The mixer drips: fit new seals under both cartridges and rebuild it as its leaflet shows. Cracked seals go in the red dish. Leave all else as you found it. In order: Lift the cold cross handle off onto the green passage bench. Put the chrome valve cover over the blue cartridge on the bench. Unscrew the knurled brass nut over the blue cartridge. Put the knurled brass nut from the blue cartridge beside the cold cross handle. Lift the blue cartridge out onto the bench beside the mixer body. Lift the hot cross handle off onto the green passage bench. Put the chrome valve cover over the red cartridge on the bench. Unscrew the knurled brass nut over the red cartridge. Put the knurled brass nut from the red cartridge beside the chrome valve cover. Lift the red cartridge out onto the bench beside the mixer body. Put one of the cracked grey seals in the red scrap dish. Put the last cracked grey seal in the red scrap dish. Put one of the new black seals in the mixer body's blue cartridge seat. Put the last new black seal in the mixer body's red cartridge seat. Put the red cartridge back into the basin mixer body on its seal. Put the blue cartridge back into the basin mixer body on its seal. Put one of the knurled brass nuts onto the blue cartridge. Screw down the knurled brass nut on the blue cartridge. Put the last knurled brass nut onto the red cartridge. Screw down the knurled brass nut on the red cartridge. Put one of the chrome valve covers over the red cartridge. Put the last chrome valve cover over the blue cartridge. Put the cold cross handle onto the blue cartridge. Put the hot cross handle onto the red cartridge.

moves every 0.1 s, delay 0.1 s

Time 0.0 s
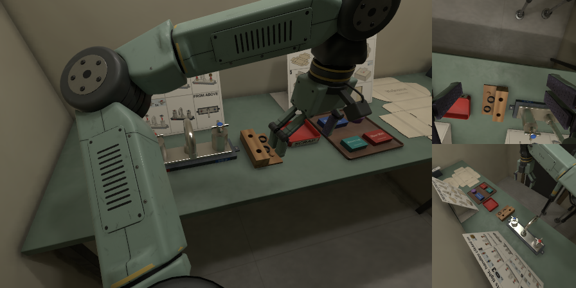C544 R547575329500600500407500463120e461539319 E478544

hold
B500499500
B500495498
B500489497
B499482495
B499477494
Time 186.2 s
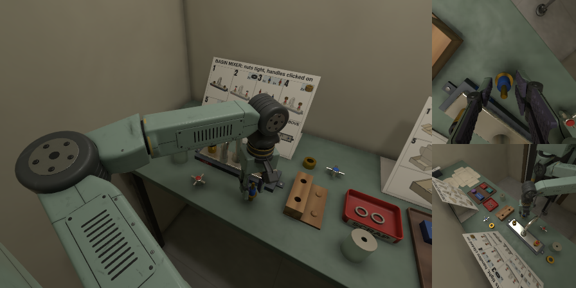C539 R527617341500600500403500476037e446557303 E531540

hold
hold
hold
hold
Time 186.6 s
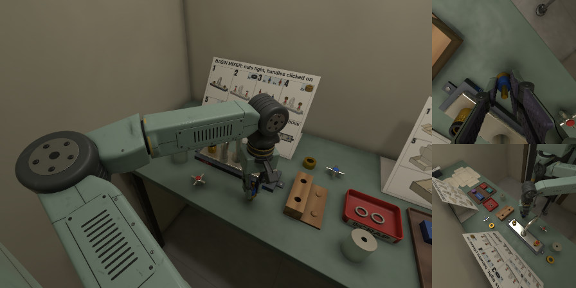C539 R527617341500600500403500476020e446557303 E531540

hold
hold
hold
R500495500
R500488501
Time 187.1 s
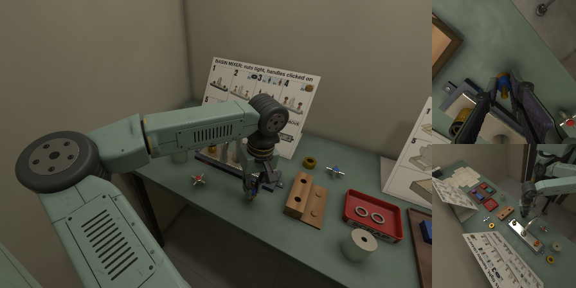C539 R527617341500600500403500476019e446557303 E531540

R502479503
R504473508
R511469518
R517469528
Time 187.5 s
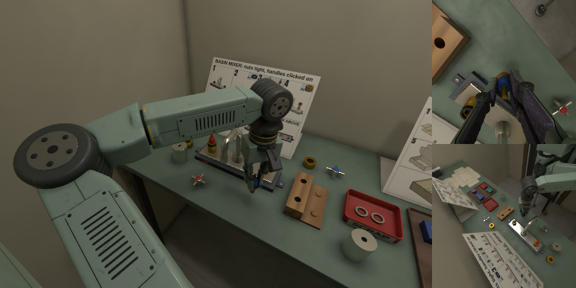C539 R528608344500600500403500476019e447553303 E531540

R521471534
R521475535
R519483532
R516493527
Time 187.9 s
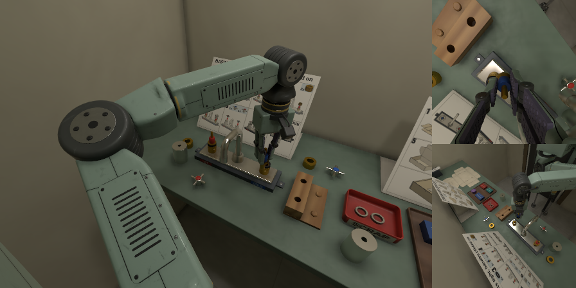C539 R537596358500600499403500476019e459549311 E531540

R510503517
R504509507
R501508501
hold
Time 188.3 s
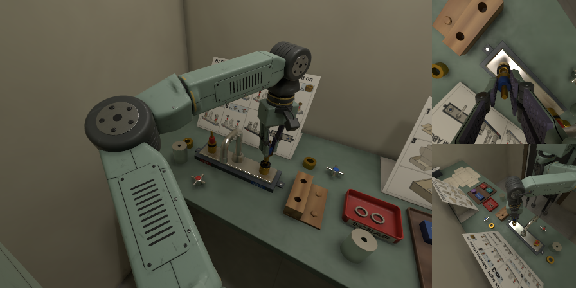C539 R540597364500600500403500476019e465549315 E531540

hold
hold
R500503500
R500508500
R500514500
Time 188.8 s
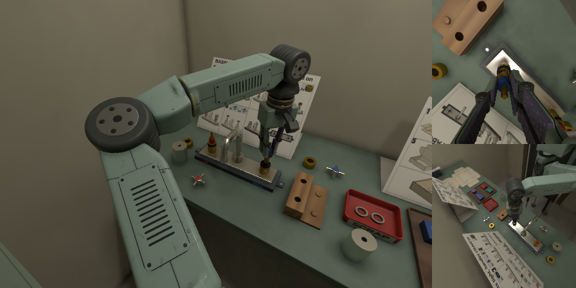C539 R541598363500600500403500476019e465550316 E531540

R500517500
R500516500
R500513500
R500509500
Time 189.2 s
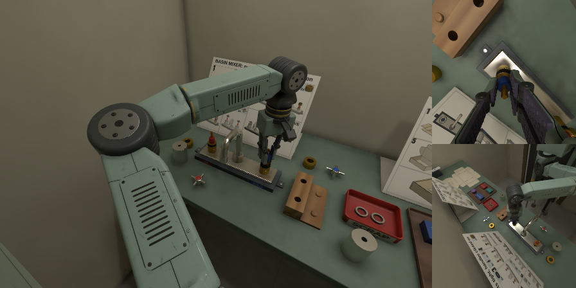C539 R541605363500600500403500476019e464552316 E531540

R500507500
hold
hold
R500501500500500500515
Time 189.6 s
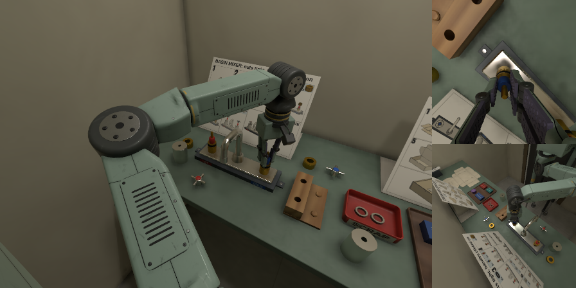C539 R541607364500600500403500476019e464554317 E531540

hold
hold
hold
hold
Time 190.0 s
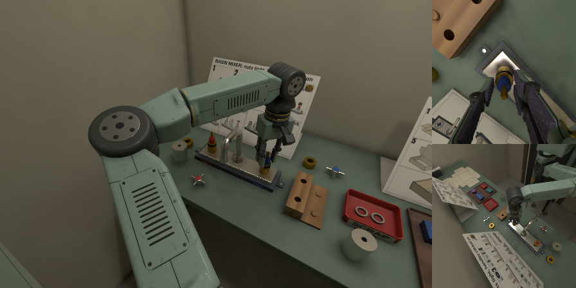C539 R541607363500600500403500476034e464554316 E531540

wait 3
R500495500
R500488500
R500479500
R501472500500500500521
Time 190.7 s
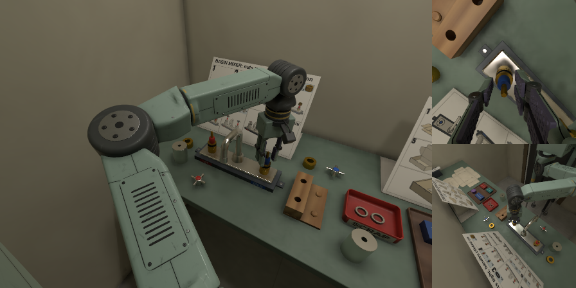C539 R541605363500600500403500476034e464553316 E531540

R503469501
R507471502e510484499
R517484505
R528499509
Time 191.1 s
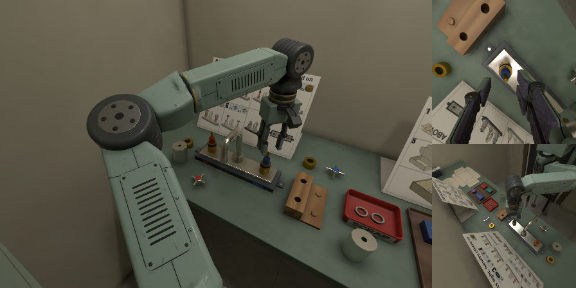C539 R542594364500600500403500476046e467547316 E531540

R538513513
R543520514
R545525515
R544527514
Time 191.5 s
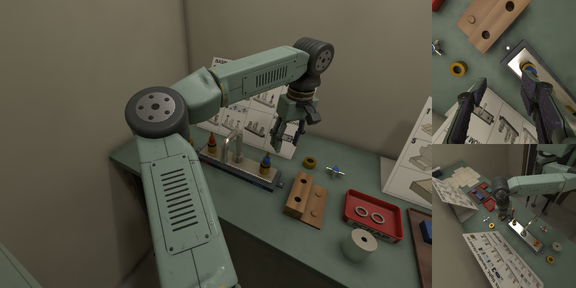C539 R556597368500600499403500476055e480548322 E531540

R544527514
R542526513
R536523512
R528518510
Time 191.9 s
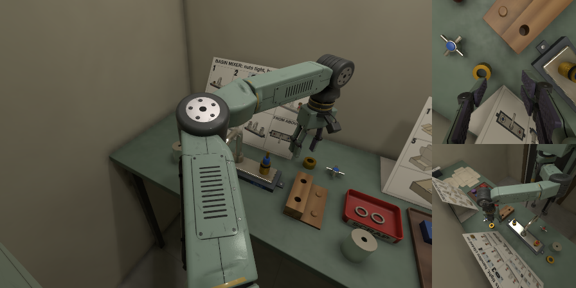C539 R574607374499600499403499476055e497555329 E531540

R520513507
R513509504
R507505502
R502501501
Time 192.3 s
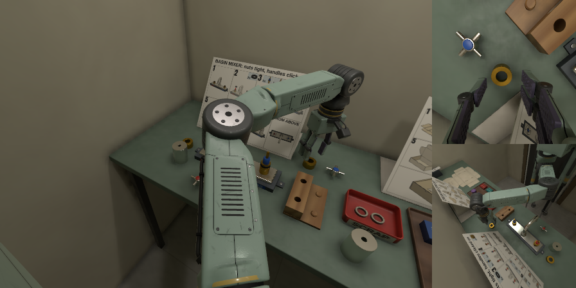C539 R583613377499600499403499476055e506558331 E531540

hold
hold
R500505500
R500512500
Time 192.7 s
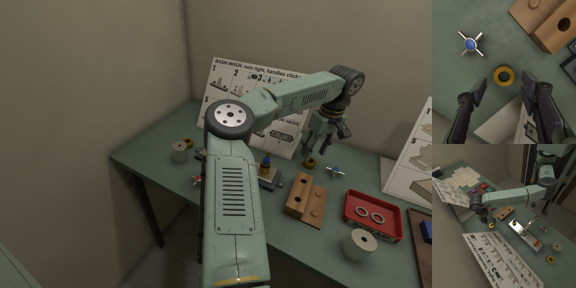C539 R584614377500600500403500476055e507559331 E531540

R499520500
R499523500
R499521500
R500516500
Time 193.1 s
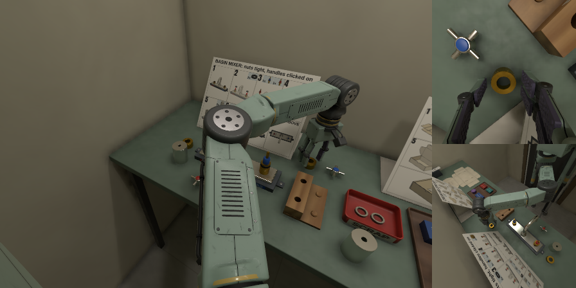C539 R584622377500600500403500476056e506562332 E531540

R500508500
hold
hold
R500500500500500500470
hold
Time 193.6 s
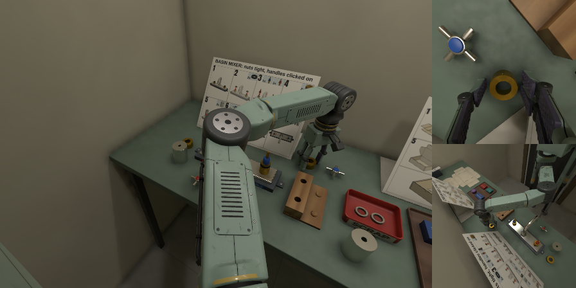C539 R584625377500600500403500476056e506564332 E531540

hold
hold
hold
hold
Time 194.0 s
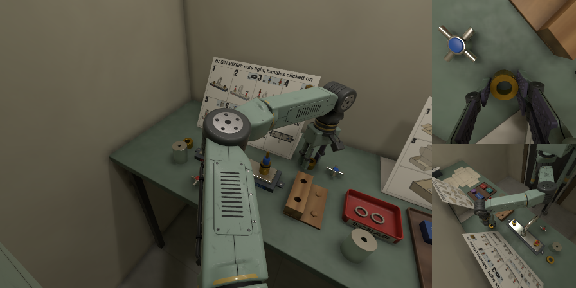C539 R584625377500600500403500476040e506564332 E531540

hold
hold
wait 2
R500495500
R500489500500499500500
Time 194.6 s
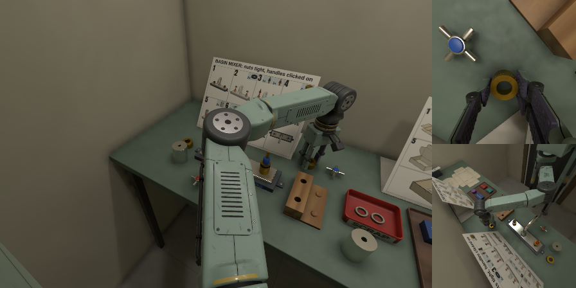C539 R584625377500600500403500476039e506564332 E531540

R499483500500492500500
R498480499500483500500
R494480498500469500500
R489482496500457500500
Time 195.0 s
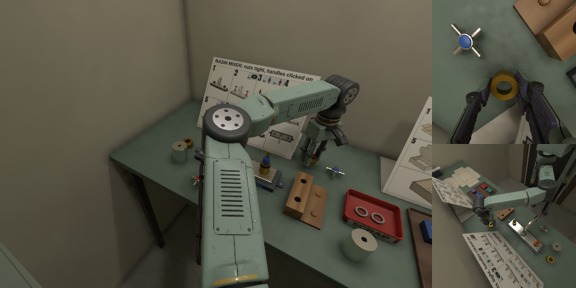C539 R583619377500600500406500465039e506561331 E531540

R485485495500450500500
R482486495500448500500
R481486494500446500500
R481486494500445500500
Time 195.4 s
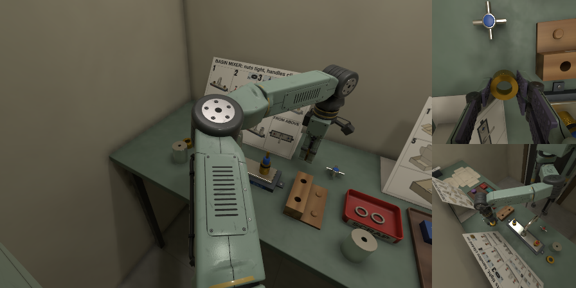C539 R578612375500600500448500414039e500554329 E531540

R482487494500447500500e483490494
R481487494499446500500e483492494
R481488494499446500500e482496494
R481487494500446500500e483496494
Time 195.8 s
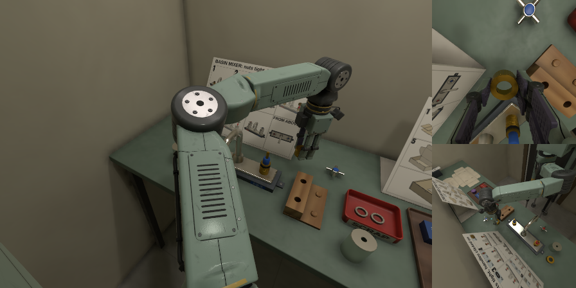C539 R570607373500600500524500403039e492549326 E531540

R481487494500446500500e482495493
R481486494500446500500e483497494
R481487494499446500500e484494493
R481488494499446500500e484498494
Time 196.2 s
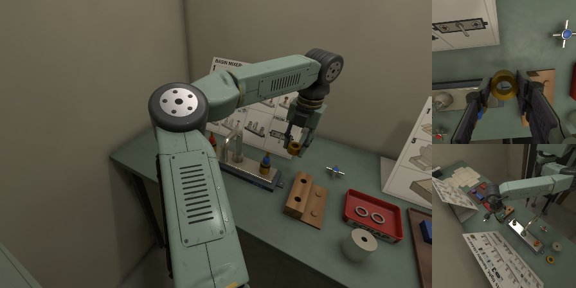C539 R562601370500600501585500448039e484547324 E531540

R480487494500445500500e484496492
R481488494500446501500e485494491
R481488494499446500500e485495491
R481489493499447500500e485493490
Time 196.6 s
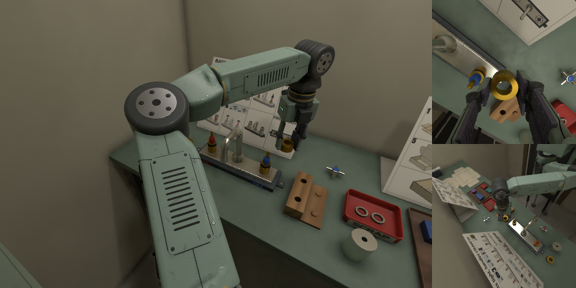C539 R554596368500600501597500523039e477545320 E531540

R481491494500451500500e485499492
R482491495500454501500e486499493
R484494495499458500500e488497492
R486496495499463500500e489498493
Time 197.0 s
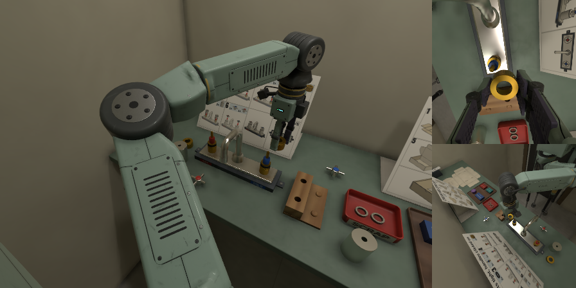C539 R546592365500600500558500581039e471544316 E531540

R488500496500467500500e489505496
R490504497500471500500e491505497
R494507498500480500500
R498508499500488500500
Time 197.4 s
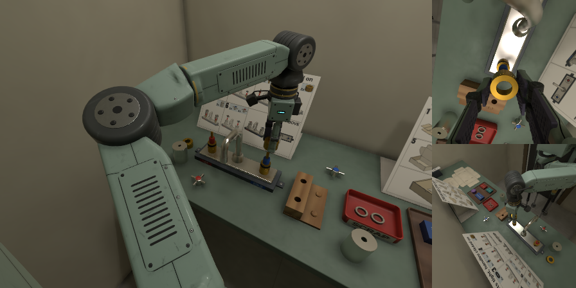C539 R541592364500600500514500599039e466545314 E531540

R500505500
hold
hold
hold
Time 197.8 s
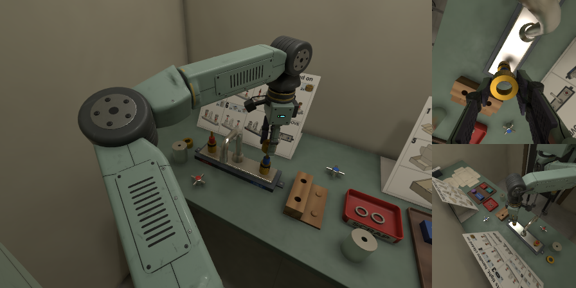C539 R540594363500600500503500600039e466545314 E531540

R500504500
R500509500
R500516500
R500521499
R500525499
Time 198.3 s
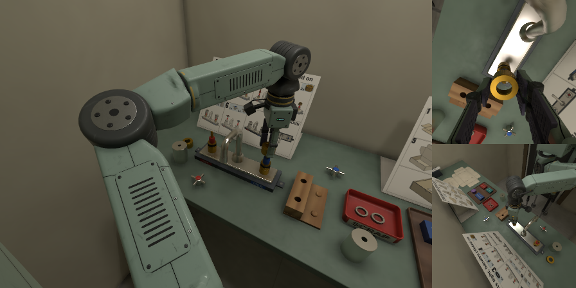C539 R540597363500600500503500600039e465546314 E531540

R500524500
R500520500
R500516500
R500512500
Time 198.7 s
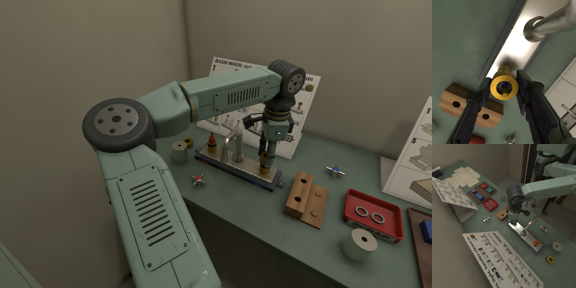C539 R540607363500600500503500600039e464550315 E531540

R500507500
R500503500
hold
hold
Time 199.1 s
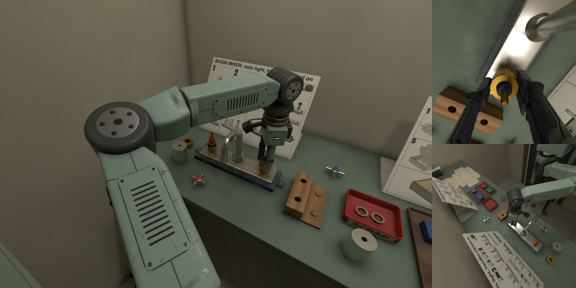C539 R540610363500600500503500600039e464551315 E531540

R500502500500522500500
R500502500500545500500
R500502500500556500500e498517505
R500502500500557500500
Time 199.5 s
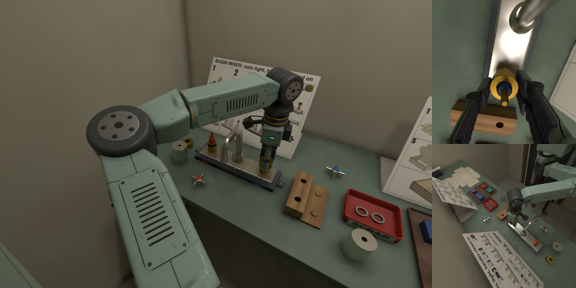C539 R540610363500600500542500591039e463553316 E531540

R500502500500557500500
R500502500500557500500
R500501500500558500500
R500501500500557500500
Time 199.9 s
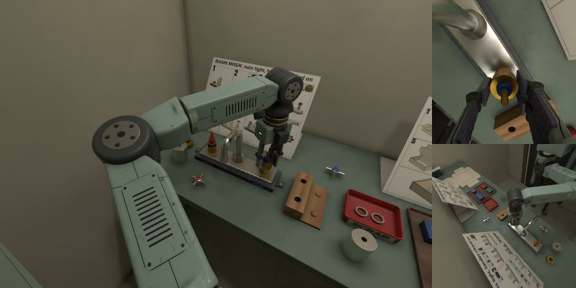C539 R540611363500600500595500532039e463559318 E531540

R500501500500558500500
R500501500500559500500
R500501500500558500500
R500501500500557500500e499503500
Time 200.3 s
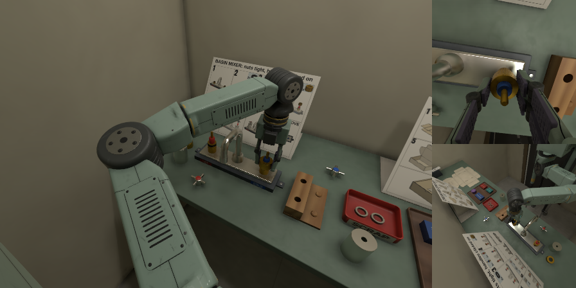C539 R540611363500600500588500453039e463563319 E531540

R500501500500558500500e500496499
R500501499500558500500
R500501499500558500500
R500501499500557500500
